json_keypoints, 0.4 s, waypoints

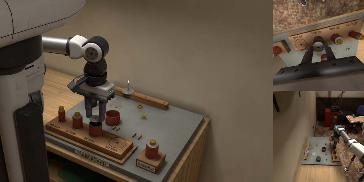R 532 -16 926, 0 0 -100, 1 100 0, 38. Base. Camera -163 -486 1455, 80 38 -46, 46 -89 7
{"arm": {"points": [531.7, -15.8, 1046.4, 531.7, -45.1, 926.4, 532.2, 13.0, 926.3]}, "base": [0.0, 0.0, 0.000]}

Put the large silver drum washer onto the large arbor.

{"arm": {"points": [532.6, -17.0, 1043.4, 532.7, -43.6, 923.5, 533.1, 8.9, 923.3]}, "base": [-0.2, -0.1, 0.000]}
